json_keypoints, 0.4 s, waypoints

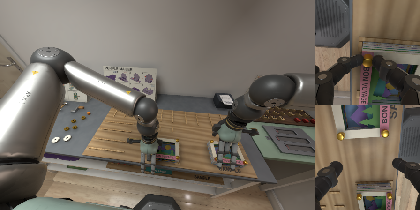R 397 -235 150, 3 -1 -100, -100 0 -3, 69, tips 0 -45 145, 23 102 129, 0 42 146, -23 101 131. L 347 67 70, -1 0 -100, 100 -1 -1, 10, tips 0 15 145, 23 -78 145, 0 -12 147, -23 -78 145. Base. Camera 136 9 603, 72 8 -68, 11 -99 0
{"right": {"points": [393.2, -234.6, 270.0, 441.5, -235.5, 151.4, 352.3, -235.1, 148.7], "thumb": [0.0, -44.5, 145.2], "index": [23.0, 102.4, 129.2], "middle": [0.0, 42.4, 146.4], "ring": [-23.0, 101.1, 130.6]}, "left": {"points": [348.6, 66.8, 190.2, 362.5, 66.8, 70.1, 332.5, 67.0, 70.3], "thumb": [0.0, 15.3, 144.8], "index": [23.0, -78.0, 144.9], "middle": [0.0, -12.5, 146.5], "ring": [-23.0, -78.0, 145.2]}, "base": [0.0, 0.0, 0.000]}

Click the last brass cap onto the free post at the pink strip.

{"right": {"points": [392.9, -236.0, 269.7, 440.9, -236.0, 150.9, 351.3, -235.5, 148.5], "thumb": [0.0, -45.0, 145.2], "index": [23.0, 103.1, 129.4], "middle": [0.0, 42.8, 146.5], "ring": [-23.0, 102.9, 129.4]}, "left": {"points": [348.5, 67.9, 189.5, 363.1, 66.7, 69.4, 331.8, 67.2, 69.6], "thumb": [0.0, 16.3, 144.8], "index": [23.0, -77.8, 144.9], "middle": [0.0, -13.5, 146.5], "ring": [-23.0, -78.5, 144.9]}, "base": [-0.4, 0.0, 0.000]}
